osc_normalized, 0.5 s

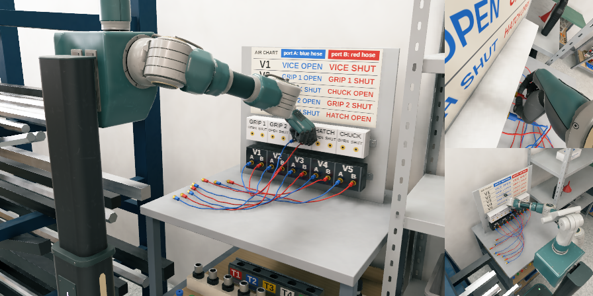R 697 -209 187, 25 12 -96, -4 -99 -14, 0, tips 16 36 106, 18 56 108, 7 45 63, -10 43 56, -22 42 51. Base. Camera -647 -843 562, 78 58 -26, 60 -80 0

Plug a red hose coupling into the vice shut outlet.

[0.001, 0.005, -0.005, 0.000, 0.000, 0.000, 1.00, -0.019, -0.059, 0.051, -0.013, 0.062, 0.059, 0.000, 0.000, 0.000, 0.000, 0.000, 0.000, 0.000, 0.000, 0.000, 0.002, 0.000, 0.001]
